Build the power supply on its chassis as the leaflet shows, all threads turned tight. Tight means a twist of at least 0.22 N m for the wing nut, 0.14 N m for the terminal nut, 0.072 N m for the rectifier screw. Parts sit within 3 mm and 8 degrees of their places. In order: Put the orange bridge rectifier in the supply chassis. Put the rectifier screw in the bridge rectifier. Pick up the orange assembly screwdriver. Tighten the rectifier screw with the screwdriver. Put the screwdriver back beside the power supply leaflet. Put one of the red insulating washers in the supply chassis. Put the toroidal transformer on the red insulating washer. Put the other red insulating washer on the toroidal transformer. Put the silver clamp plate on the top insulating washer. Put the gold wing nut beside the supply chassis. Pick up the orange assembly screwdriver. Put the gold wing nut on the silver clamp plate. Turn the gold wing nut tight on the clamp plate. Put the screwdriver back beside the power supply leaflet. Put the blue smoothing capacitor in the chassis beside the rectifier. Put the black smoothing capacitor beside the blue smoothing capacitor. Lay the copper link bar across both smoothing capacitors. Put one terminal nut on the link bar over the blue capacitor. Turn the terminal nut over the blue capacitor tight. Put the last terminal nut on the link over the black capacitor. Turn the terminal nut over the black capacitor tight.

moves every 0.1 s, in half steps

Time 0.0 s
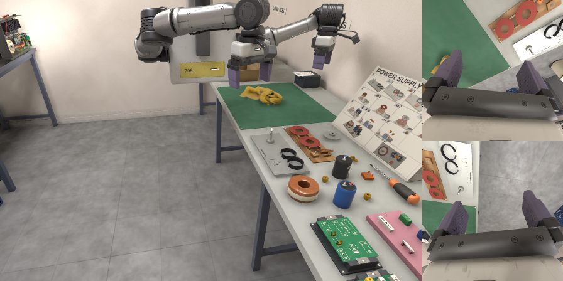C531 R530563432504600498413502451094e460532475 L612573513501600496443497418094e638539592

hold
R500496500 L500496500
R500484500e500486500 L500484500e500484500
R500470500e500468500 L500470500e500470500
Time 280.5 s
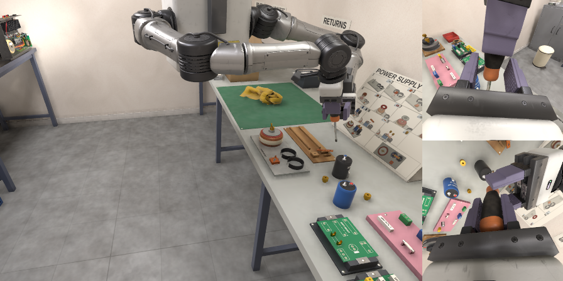C531 R592580429536591522540464584029e494541419 L594586429450502414416521550046e647560542

hold
L500500500500500500468
hold
hold
hold
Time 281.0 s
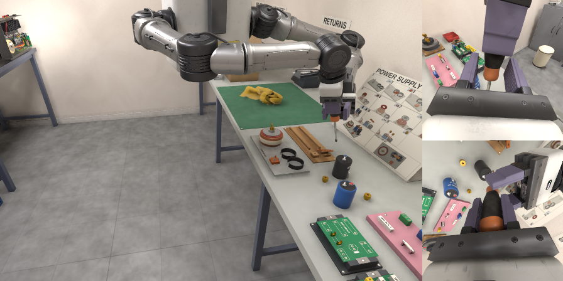C531 R592580429536591522540464584029e494541419 L594586429450502414416521550042e647560542

hold
hold
hold
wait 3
R500500500500500500517
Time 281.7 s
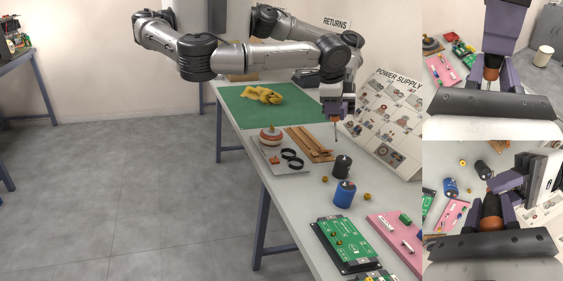C531 R592580429536591522540464584029e494541419 L594586429450502414416521550029e647560542

hold
hold
hold
hold
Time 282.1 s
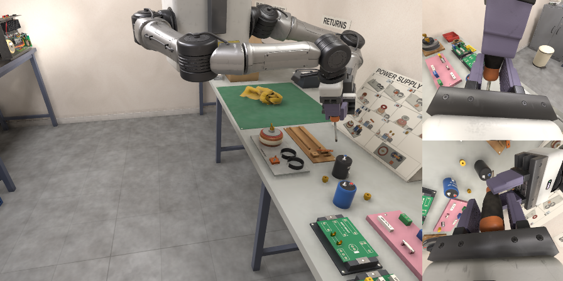C531 R592580429536591522540464584046e494541419 L594586429450502414416521550029e647560542

hold
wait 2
R492476494
R479452488
R457428478499504502500
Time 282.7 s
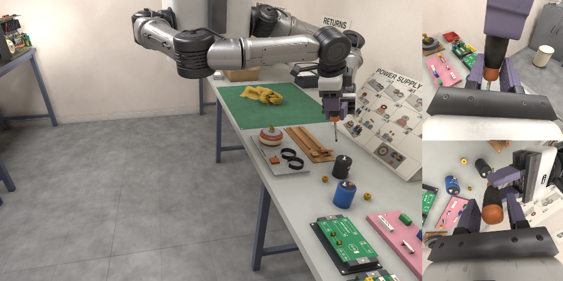C531 R590574427536591522540464584046e492539418 L594586430450502414416521550029e647560542

R436424472500510504500 L503502495501498498500
R406446465500524509500 L523512469506492492500
R384480461501538512500 L545524442514484484500
R370502457501550516500 L563530428517478482500
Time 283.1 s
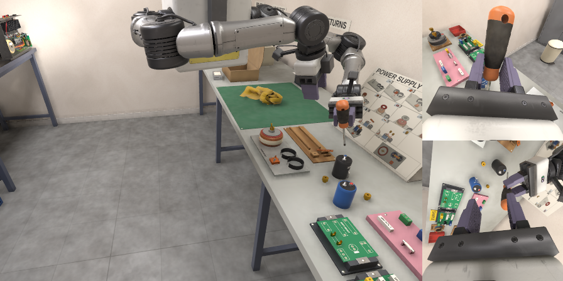C531 R570565420534593515559467574046e476532411 L600589422456511411414524545029e647561538

R368508456501556516500 L570532427522474482500
R367510458501564516500 L581534432526472483500
R369510458500570513500e381476490 L586536434526470486500
R370510457499574513500 L600542439532464488500
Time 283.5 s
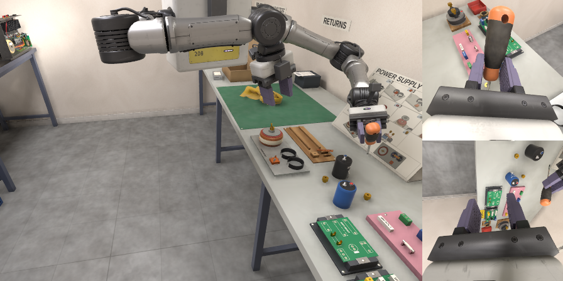C531 R543566412528596501588474539046e451528407 L616596408477531408409527532029e643568531

R368510456498576510500 L610552445537460491500
R367512458495578506500 L611558462542458495500
R367512458494578504500 L605564479544458501500e488502450
R370514457493578501500 L594574498548458507500
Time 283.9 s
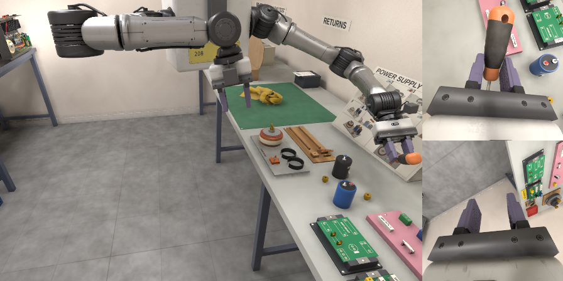C531 R515569403520597484597477487046e427526410 L638609401502557418403522513029e640572521

R370514457492576498500e390502532 L584582515551460513500
R369516458489572495500e388506540 L565584531551464519500
R371518459490566493500e392514546 L546584539547468522500
R373526460491560491500e396522553 L528584549546472524500
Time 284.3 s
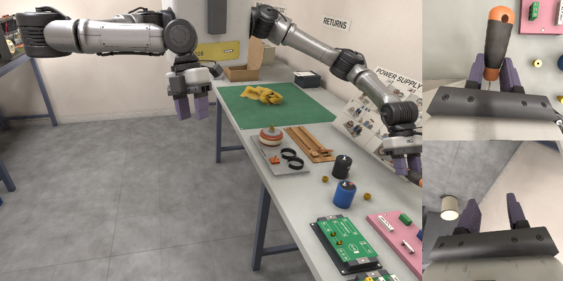C531 R489572394513594469578471444046e404528418 L650626407509583445400507494029e637572513

R379528461491554491500 L515576549542478524500
R400534468492540494500 L507562532526488515500
R427534477494528495500 L500550513511496505500
R456532486495518496500 L501536503
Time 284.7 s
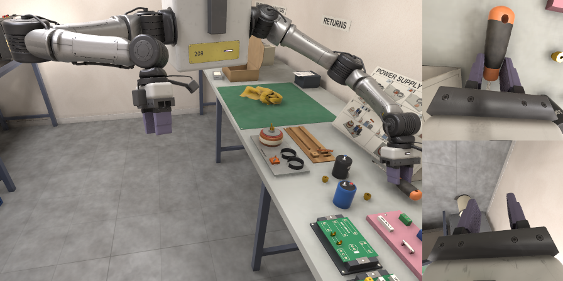C531 R470579388508592461559464427046e388533428 L651638412505591459401500486029e634575509

R477526492496510498500 L501524498
R492518498498504499500 L501514498
L503508499
L500504500
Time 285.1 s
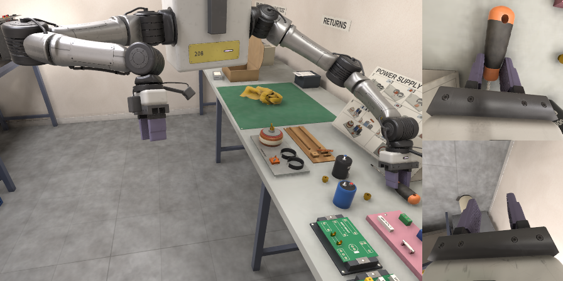C531 R468582388507591460556463426046e386534430 L651641412506591459401500486029e633577508

hold
hold
L500500500
L500500500500500500517
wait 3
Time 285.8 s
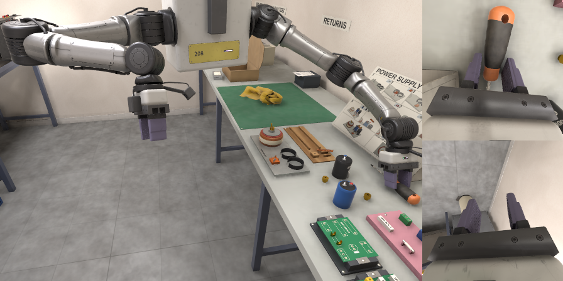C531 R468582388507591460556463426046e386534430 L651641412506591459401500486042e633577508

hold
hold
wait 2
L500478500
L498454499500500500522
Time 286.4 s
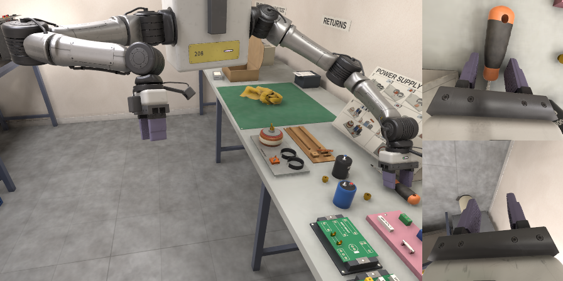C531 R468582388507591460556463426046e386534430 L651640412505591459401500486046e633576508

L486424496500504500500
L467412491500508500500
L433420484500516500500
L404442479500522500500
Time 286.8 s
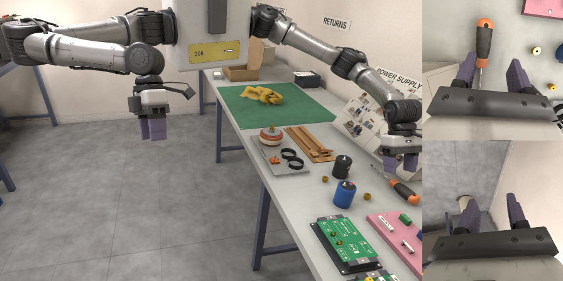C531 R468582388508591460556463426046e386534430 L644624411504591459400500492059e637570510

L384462474500528500500
L380474472500528500500
L381480471499528502500
L385484472499526502500
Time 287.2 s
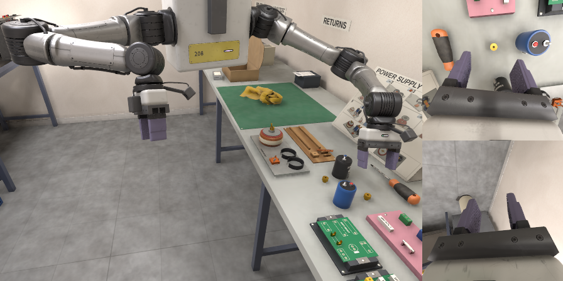C531 R468582388507591460556463426046e386534430 L620618405496591459401500511068e634570505

L402490478499520502500
L422498483500514500500
L450504490500508500500
L468508492
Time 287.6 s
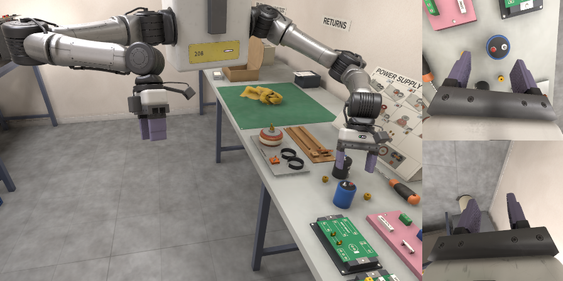C531 R468582388507591460556463426046e386534430 L603617402491591459403500522068e630571499

L485508495
L494504499
hold
hold
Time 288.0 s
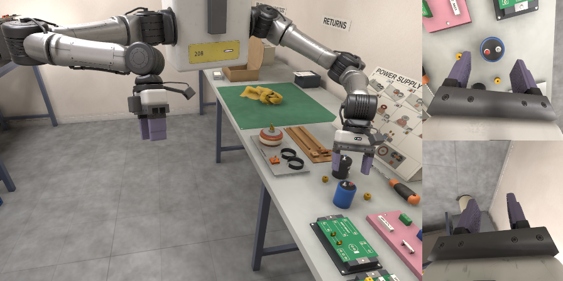C531 R468582388507591460556463426046e386534430 L601617401491591459403500523068e629572498

hold
hold
L499524488
L497548479
L491564472
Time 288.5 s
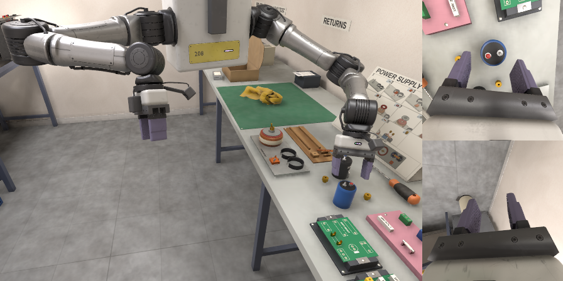C531 R468582388507591460556463426046e386534430 L601622399490591459403500523068e627574497

L492564470
L494554475
L496536485
L499516493
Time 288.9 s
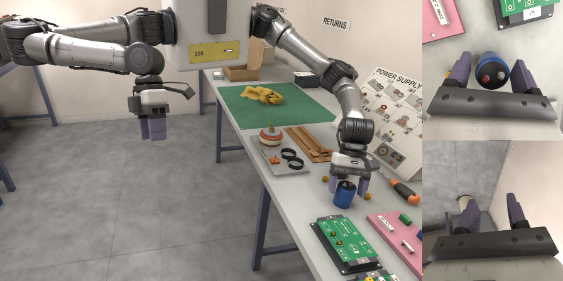C531 R468582388507591460556463426046e386534430 L600633394490591459403500523068e621578492

hold
hold
L500500500500500500470
hold
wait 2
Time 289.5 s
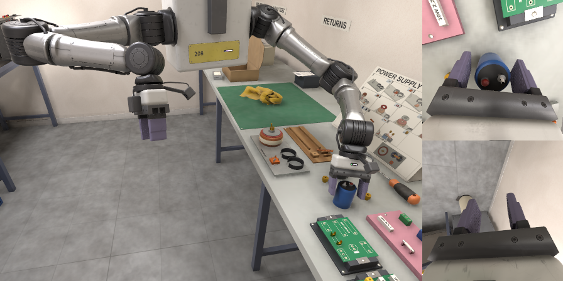C531 R468582388507591460556463426046e386534430 L600634394490591459403500523063e621579492

hold
hold
hold
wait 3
L497482505500496500500
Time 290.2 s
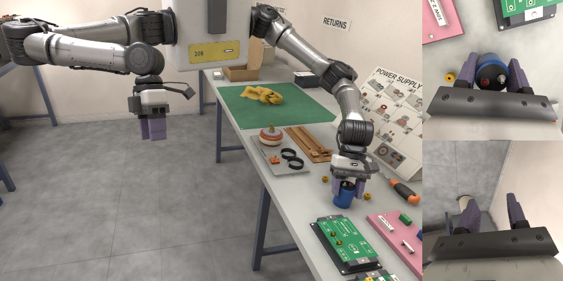C531 R468582388507591460556463426046e386534430 L600634394490591459403500523050e621579492

L495466515504488502500
L483456545508470502500
L471460575512450503500
L464472596514434502500
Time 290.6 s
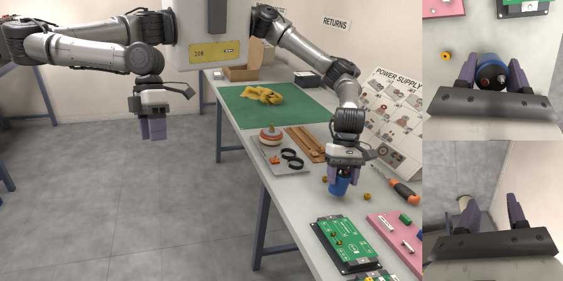C531 R468582388508591460556463426046e386534430 L597626402497592462400498503050e626577497

L464482600514424502500
L463488598511420501500
L465490594508418497500
L466494592504418495500
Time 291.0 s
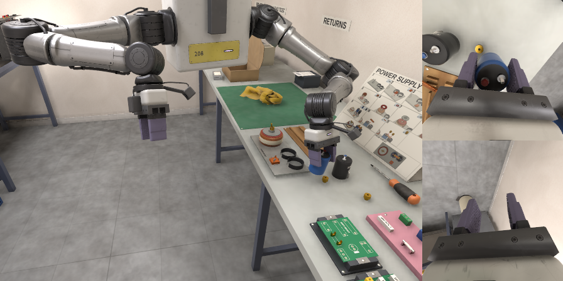C531 R468582388508591460556463426046e386534430 L589623422515595473413500450050e628581503

L466494592501418494500e492524512
L462494599497420492500e500504504
L463494602494422489500e506482492
L467498593494436489500e506478487
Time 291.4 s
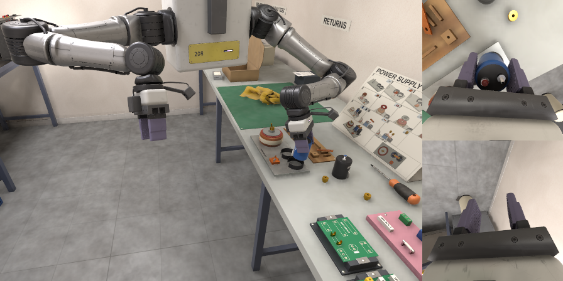C531 R468582388507591460556463426046e386534430 L582622442533593484453501412050e628582504

L470502579495452491500e504482486
L478508556496468494500e499490488
L486510535497480496500e499496493
L492508516
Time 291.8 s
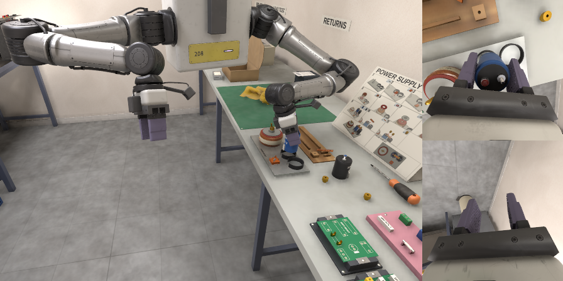C531 R468582388507591460556463426046e386534430 L578623454541591490478499403050e628580503

hold
hold
hold
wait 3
L500518500e502494496
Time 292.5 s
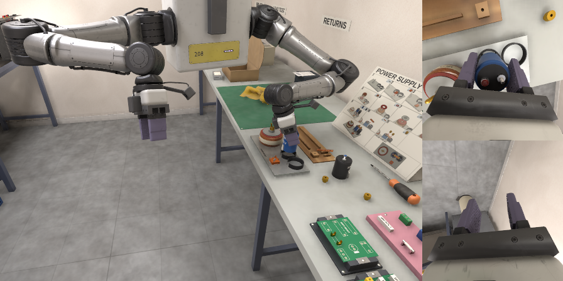C531 R468582388507591460556463426046e386535430 L577624455541591491478500402050e628580503

L502534501e501488494
L502536501e502488492
L500524500e501492494
L500514500e500496496
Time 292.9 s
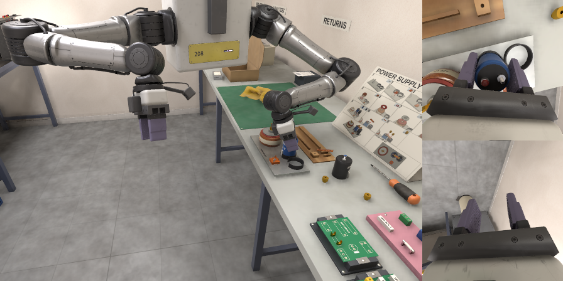C531 R468582388507591460556463426046e386534430 L578630455541591491478500402050e628578501

hold
hold
hold
L500500500500500500510
L500500500502500501509
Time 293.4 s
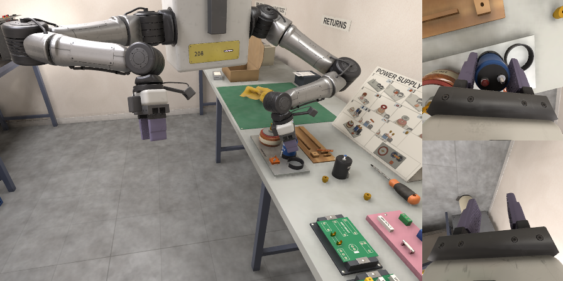C531 R468582388507591460556463426046e386534430 L577631455541591491478500402050e628578501

hold
L500500500500500500500
hold
hold
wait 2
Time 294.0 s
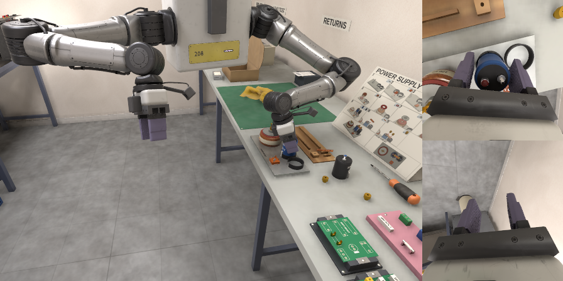C531 R468582388507591460556463426046e386534430 L577631455541591491478500402059e628578501

L500474500e505482494
L503444499500500500510e514456484
L520420485497494505500e526438492
L541420473497484512500e534442512
